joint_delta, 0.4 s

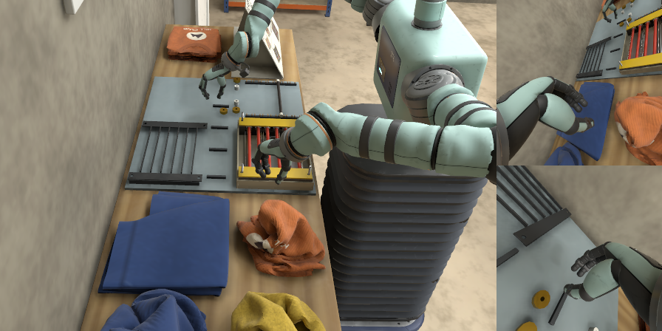R joints 97 63 -122 104 48 -43 111, 539 -261 70, 1 0 -100, 100 -2 1, 23, tips 13 22 105, 20 57 106, 5 58 105. L joints 67 113 -64 128 125 -47 0, 393 325 260, 0 -1 -100, -77 64 -1, 19, tips 12 -23 105, 20 -55 105, 5 -55 105. Torso joints 264. Base. Camera 480 1065 927, -4 -75 -66, -100 1 5

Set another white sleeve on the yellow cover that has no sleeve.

R469658466552394589435501t500500500i500500500m500500500 L498498499500495502502501t500500500i500500500m500501500 T502 B500500500
